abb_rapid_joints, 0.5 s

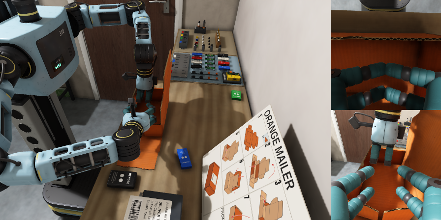R joints 46 63 -56 99 143 -63 -1, 450 -132 129, -5 95 -30, 99 9 11, 33, tips 18 -24 131, 19 25 131, -19 24 131, -19 -26 131. L joints 94 19 -100 96 94 -82 -13, 429 13 58, -4 0 -100, -1 100 0, 0, tips 19 5 108, 19 -5 109, -19 -6 109, -19 4 107. Torso joints 644. Base. Camera 612 -686 634, -11 74 -66, 99 14 0
T_ROB_R: MoveAbsJ [46.0,63.4,-55.6,99.2,142.6,-62.9,-1.0], vmax, fine, tool0;
T_ROB_R: g_MoveTo 32.8;
T_ROB_R: Set_thumb [18.3,-24.1,130.9];
T_ROB_R: Set_index [18.6,24.8,131.2];
T_ROB_R: Set_middle [-18.6,24.0,131.4];
T_ROB_R: Set_ring [-18.6,-26.3,130.7];
T_ROB_L: MoveAbsJ [93.6,19.2,-99.6,96.4,94.4,-81.9,-12.9], vmax, fine, tool0;
T_ROB_L: g_MoveTo 0.0;
T_ROB_L: Set_thumb [18.7,5.1,107.9];
T_ROB_L: Set_index [18.6,-5.5,108.8];
T_ROB_L: Set_middle [-18.6,-6.0,109.4];
T_ROB_L: Set_ring [-18.6,4.4,106.7];
Set_torso [643.7];
Set_base [0.0,0.0,0.0];

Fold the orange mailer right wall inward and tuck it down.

T_ROB_R: MoveAbsJ [49.9,63.0,-53.3,94.8,134.5,-75.1,-17.4], vmax, fine, tool0;
T_ROB_R: g_MoveTo 15.1;
T_ROB_R: Set_thumb [18.3,-14.6,130.9];
T_ROB_R: Set_index [18.6,15.6,131.2];
T_ROB_R: Set_middle [-18.6,13.0,131.4];
T_ROB_R: Set_ring [-18.6,-18.9,130.6];
T_ROB_L: MoveAbsJ [89.1,23.1,-103.7,96.3,89.6,-76.8,-16.2], vmax, fine, tool0;
T_ROB_L: Set_thumb [18.7,6.1,107.7];
T_ROB_L: Set_index [18.6,-4.4,107.8];
T_ROB_L: Set_middle [-18.6,-4.9,107.5];
T_ROB_L: Set_ring [-18.6,5.4,107.6];
Set_torso [642.3];
Set_base [0.1,-0.1,0.0];
